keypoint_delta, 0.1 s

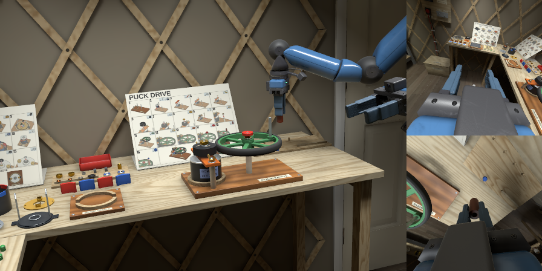R 260 353 1577, 0 100 1, 43 0 90, 23. L 329 224 930, -94 20 -29, -30 0 95, 56. Base. Camera 531, -2 26 97, 100 7 0

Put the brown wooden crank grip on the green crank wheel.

R483480453511499521491500480 L500500500 B500500500
